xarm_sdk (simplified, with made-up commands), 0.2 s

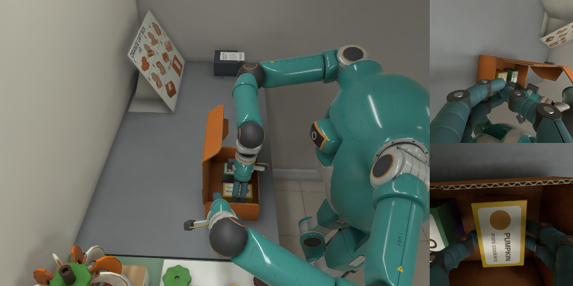R 406 92 47, 12 1 -99, 0 100 1, 52, tips 0 -35 145, 12 34 146, -12 34 146. L 461 266 185, 12 -76 -64, 10 -63 77, 0, tips 0 6 145, 12 -3 146, -12 -3 146. Base. Camera 442 827 920, 3 -74 -67, -100 -5 0
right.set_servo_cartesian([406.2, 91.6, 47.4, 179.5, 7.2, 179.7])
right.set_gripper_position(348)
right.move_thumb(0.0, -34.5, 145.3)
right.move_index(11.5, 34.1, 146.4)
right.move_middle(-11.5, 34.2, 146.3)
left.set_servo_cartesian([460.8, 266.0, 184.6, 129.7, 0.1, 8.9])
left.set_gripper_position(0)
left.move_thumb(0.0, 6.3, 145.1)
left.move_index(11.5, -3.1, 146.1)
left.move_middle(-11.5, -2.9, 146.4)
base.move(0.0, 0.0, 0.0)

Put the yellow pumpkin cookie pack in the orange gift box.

right.set_servo_cartesian([406.1, 91.5, 47.8, 179.5, 7.2, 179.7])
right.set_gripper_position(249)
right.move_thumb(0.0, -30.0, 144.8)
right.move_index(11.5, 30.6, 145.9)
right.move_middle(-11.5, 31.2, 146.3)
left.set_servo_cartesian([460.7, 266.1, 184.6, 129.7, 0.1, 8.9])
left.move_thumb(0.0, 4.6, 144.4)
left.move_index(11.5, -1.3, 146.0)
left.move_middle(-11.5, -1.5, 145.9)
